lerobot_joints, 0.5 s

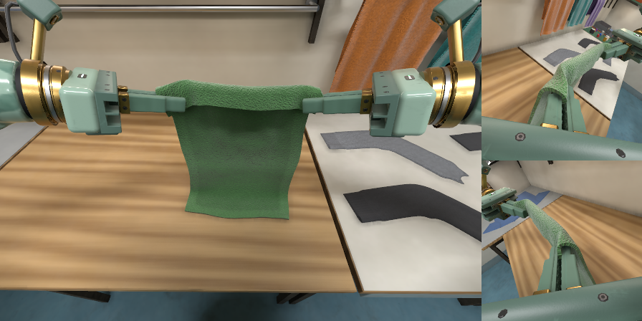R joints 89 68 -53 135 -94 42 0, 490 -107 273, 40 86 -31, 87 -46 -16, 3. L joints 94 67 -59 135 -97 41 5, 495 99 272, 41 -85 -32, -86 -48 16, 3. Torso joints 149. Base. Head 0 48. Camera 238 0 427, 67 0 -74, 0 -100 0
{"right_j1.pos": 89.5, "right_j2.pos": 68.5, "right_j3.pos": -53.5, "right_j4.pos": 135.4, "right_j5.pos": -94.1, "right_j6.pos": 42.0, "right_j7.pos": 0.3, "right_grip.pos": 3, "left_j1.pos": 94.4, "left_j2.pos": 67.1, "left_j3.pos": -59.0, "left_j4.pos": 134.9, "left_j5.pos": -97.0, "left_j6.pos": 41.1, "left_j7.pos": 4.6, "left_grip.pos": 3, "t1.pos": 149.0, "forward.pos": 0.0, "left.pos": 0.0, "turn_left.pos": 0.0, "pan.pos": 0.0, "tilt.pos": 47.9}

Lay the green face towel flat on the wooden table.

{"right_j1.pos": 87.4, "right_j2.pos": 64.2, "right_j3.pos": -57.8, "right_j4.pos": 129.1, "right_j5.pos": -98.5, "right_j6.pos": 43.1, "right_j7.pos": -2.4, "right_grip.pos": 0, "left_j1.pos": 91.6, "left_j2.pos": 63.0, "left_j3.pos": -63.0, "left_j4.pos": 128.4, "left_j5.pos": -100.5, "left_j6.pos": 41.8, "left_j7.pos": 1.0, "left_grip.pos": 0, "t1.pos": 149.1, "forward.pos": 0.0, "left.pos": -0.1, "turn_left.pos": 0.0, "pan.pos": 0.0, "tilt.pos": 47.9}
